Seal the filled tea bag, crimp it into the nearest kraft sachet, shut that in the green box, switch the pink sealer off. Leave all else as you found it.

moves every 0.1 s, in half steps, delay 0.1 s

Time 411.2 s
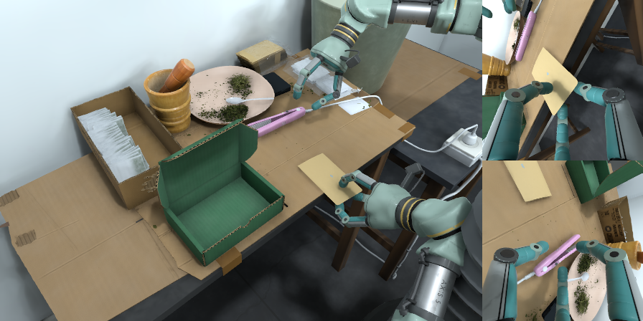C546 R535635430443568453419462544050t500467646i528516646m472516646e630586423 L554656372456556570588542523038t500528646i523487646m477487646e550643270

R461520511484520520500t500503499i496498499m504498499 Lt500498499i497502499m502501499
R473514507487516515500t500501500i501500500m499500500 L496494505t500495498i494503497m505503498
R487506502493510508500 Lt500501500i499500500m500500501
L502494501t500498500i497502500m503501500
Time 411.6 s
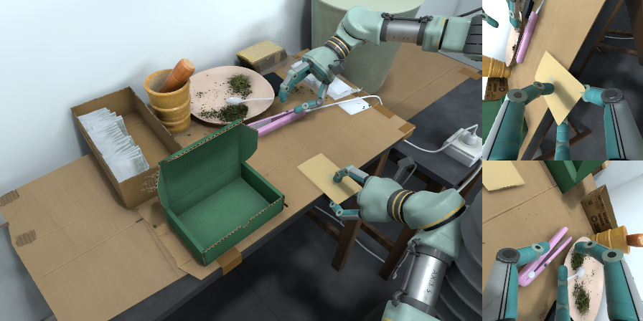C546 R527639433429555455430458558045t500469646i526515646m474515646e624592418 L552656375456556570588542523031t500524645i519489645m480488645e550643273

R501496498499502502500 L502494499t500496499i495503498m506503498
L502494499i494504497m507504497
L501494498t500496499i495503498
Lm503502499
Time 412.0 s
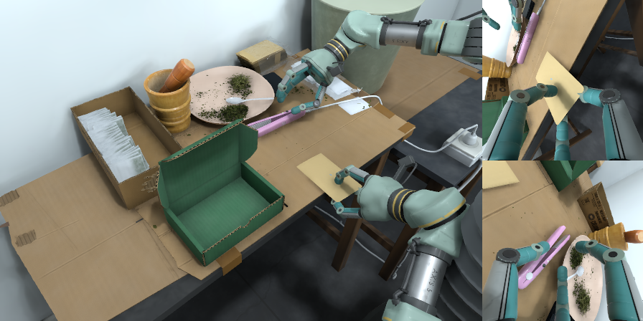C546 R526640433427553456432458560048t500468646i528516646m472516646e624593418 L552655375456556570588542523021t500521645i514492644m485491644e550643273

L501494498t500498500i498501500
Lt500498500i498501500m502501500
Lt500498500
Lt500498500i498501500m502501500
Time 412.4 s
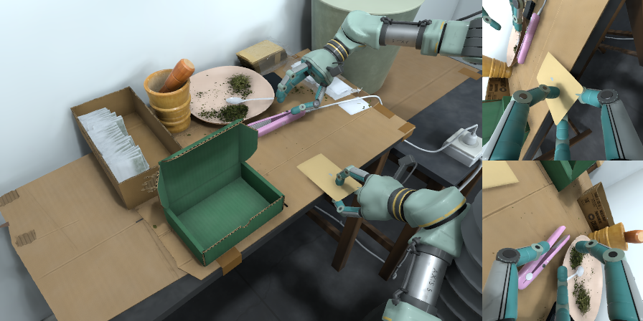C546 R526640433427553456432458560048t500468646i528516646m472516646e624593418 L552655375456556570588542523015t500518644i512493643m488493643e550643273

Lt500498500i498501500m502501500
Lt500498500i498501500m502501500
Lt500498500i498501500m502501500
Lt500498499i498501499
Lt500498499i497501499m502501499
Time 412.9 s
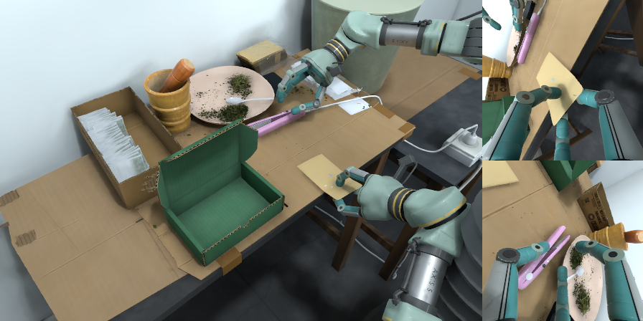C546 R526640433427553456432458560048t500468646i528516646m472516646e624593418 L552655375456556570588542523007t500514644i509495643m491494643e550643273

hold
hold
Lt500499500
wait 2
Lt500498500i498501500m502501500
hold
R502496494 L501496498i497502499
Lt500498500m503502499
R504496495
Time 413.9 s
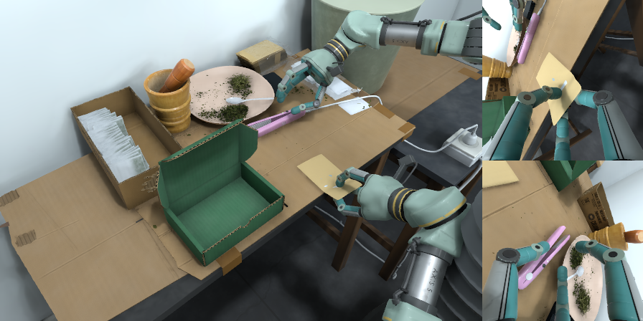C546 R526639433427553456432457560048t500468646i528516646m472516646e624593418 L552655375456556570588542523006t500512644i508495644m491495644e550643273

L501498498i496502499m504502499
Lt500498499
Lt500497499
Li495502498m504501498
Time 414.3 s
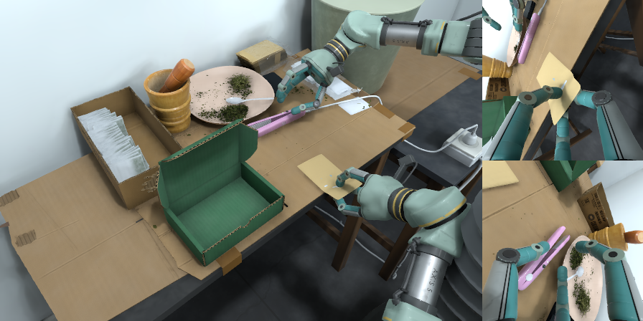C546 R526639433427553456432458560048t500468646i528516646m472516646e624593418 L552655375456556570588542523005t500512645i508496644m491496644e550643273

hold
Lm505502498
R503504497 L498490501
R504514495500502500500 L494480507t500497499e489496516
R504528495500504500500 L487458517e488496532
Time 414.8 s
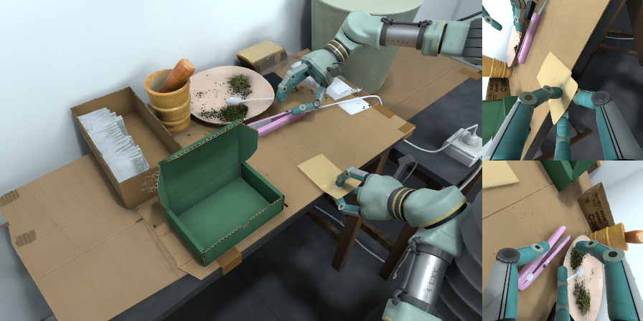C546 R526640433427553456432457560048t500468646i528516646m472516646e624593418 L552654375456556570588542523004t500511645i508496645m492496645e550643273

R506536495500504500500 L482438526i494502497e490496549
R506536495500504500500 L472418538498500499500e494494571
R506530495500504500500 L464406546495500496500e494488590
R506518495 L450410556486500492500e496480613
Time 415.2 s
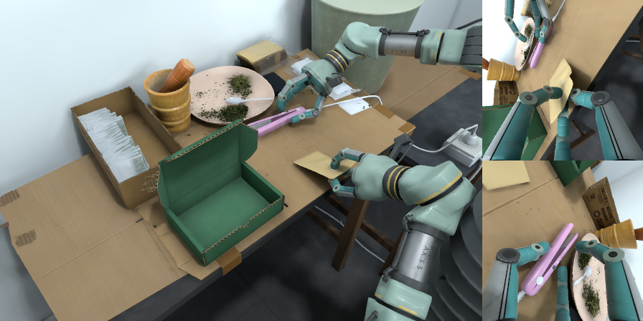C546 R527647433426553457434458562048t500468646i528516646m472516646e624596416 L547643380456557569588541522003t500510645i508496645m492496644e548642281

L442424562477502487500e499470631
L437440565468502482500e500460640
L437450565464504479500e501448638
R503496497 L438454563465504477500e500436635
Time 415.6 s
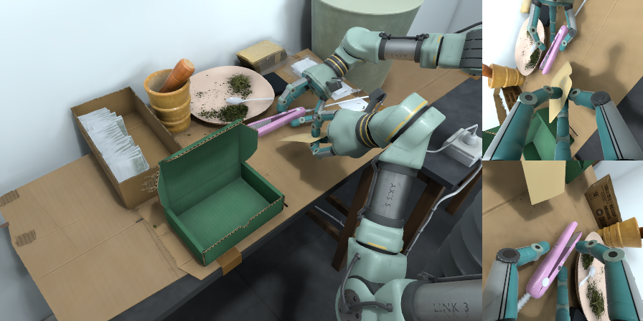C546 R527649433426553458434458562048t500468646i528516646m472516646e624598415 L537631391462570560592536516003t500510644i508496645m492496644e548638303

R503496497 L438456563465504477500e496424628
L438458563464504479500e489410622
L438458563464504479500e479396613
L441458560464504479500e471386600
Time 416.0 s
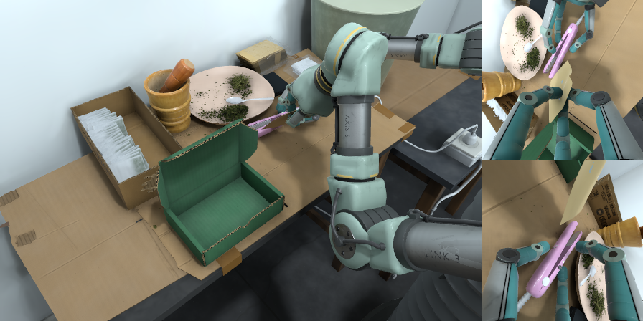C546 R527649433426553458434458562048t500468646i528516646m472516646e623598415 L525624403474587543596526506003t500510644i508496645m492496644e548625326

L442460556466502480500
L454466543473502484500
L467476528482502491500
L484484512491500495500
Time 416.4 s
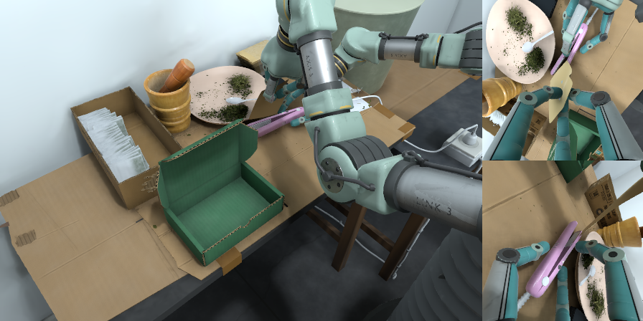C546 R527649433426553458434458562048t500468646i528516646m472516646e624598415 L515618413486596525599514500003t500510644i508496645m492496644e543604342

hold
hold
hold
hold
hold
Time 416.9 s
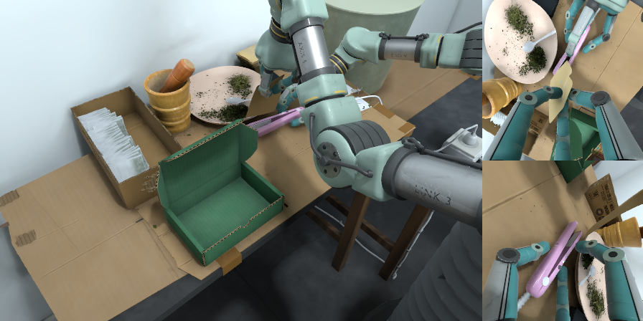C546 R527649433426553458434458562048t500468646i528516646m472516646e624598415 L514617414487597523599513500003t500510644i508496645m492496644e541599345

hold
L502496492
R504494495 L503496490
hold
R504494495
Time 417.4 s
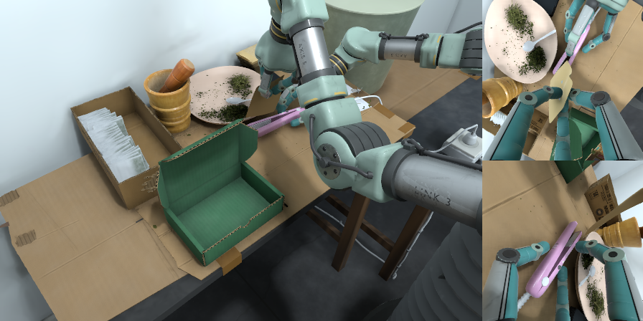C546 R527649433426553458434458562048t500468646i528516646m472516646e624598415 L514617414487597523599513501003t500510644i508496645m492496644e541599345

hold
hold
L500498500495498496500
L496502507490492493500
L489506516483486487500
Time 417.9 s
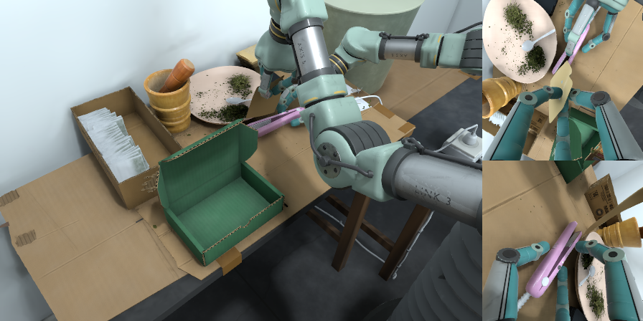C546 R527649433426553458434458562048t500468646i528516646m472516646e624598415 L514618414488597521599512501003t500510644i508496645m492496644e541599345

L486510521478482481500
L486512521478480481500
L487514515484482485500
L494518507490490491500
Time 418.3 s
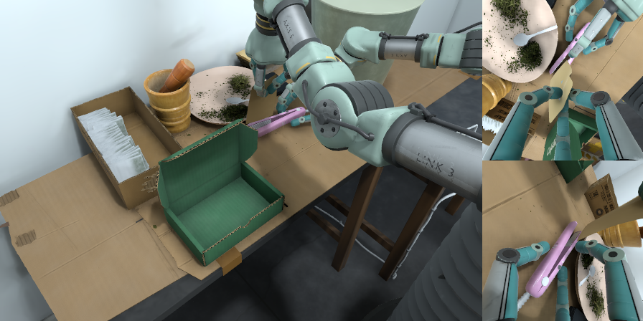C546 R527649433426553458434458562048t500468646i528516646m472516646e624598415 L511620418498600507599502511003t500510644i508496645m492496644e539584350

L498520499497496497500
L504522495
L504524493
L504524493
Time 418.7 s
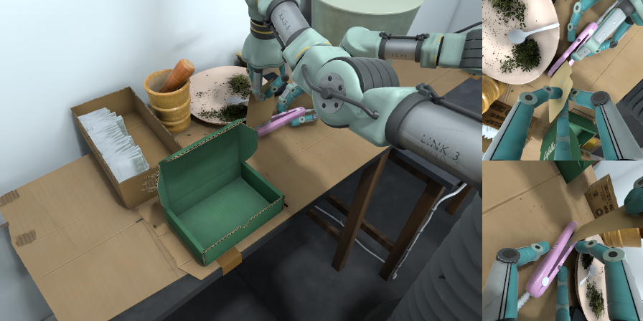C546 R527649433426553458434458562048t500468646i528516646m472516646e624598415 L510625419500600504599500514003t500510644i508496645m492496644e539576353

L504520493
L504510493
hold
hold
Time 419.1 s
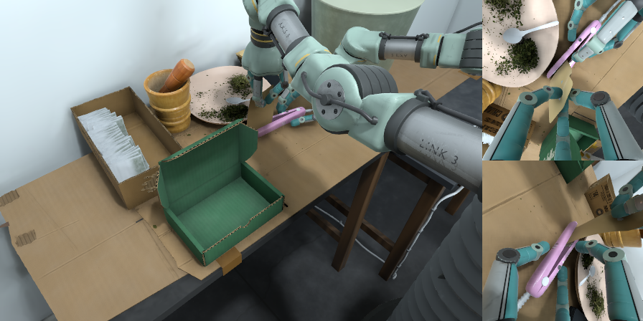C546 R527649433426553458434458562048t500468646i528516646m472516646e624598415 L510628419500600504599500514003t500510644i508496645m492496644e539579352

L504498493
hold
hold
L504496493
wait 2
L507494492
hold
